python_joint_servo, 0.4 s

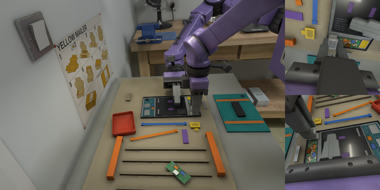R joints 108 38 50 101 18 -37 83, 493 4 40, -2 90 -44, 100 2 1, 0. L joints 144 4 37 108 -17 -57 69, 434 44 52, 1 -1 -100, 2 -100 1, 23. Torso joints 661. Base. Camera 522 568 449, 14 -82 -55, -99 -10 -10
right.servo_j([1.880, 0.663, 0.881, 1.758, 0.310, -0.645, 1.456])
right.gripper.move(0.000)
left.servo_j([2.520, 0.072, 0.654, 1.879, -0.291, -0.997, 1.199])
left.gripper.move(0.023)
torso.move(0.661)
base.move(0.000, 0.000, 0.000)

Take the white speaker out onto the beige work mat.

right.servo_j([1.903, 0.654, 0.864, 1.763, 0.305, -0.643, 1.476])
left.servo_j([2.522, 0.075, 0.656, 1.876, -0.286, -1.006, 1.200])
left.gripper.move(0.000)
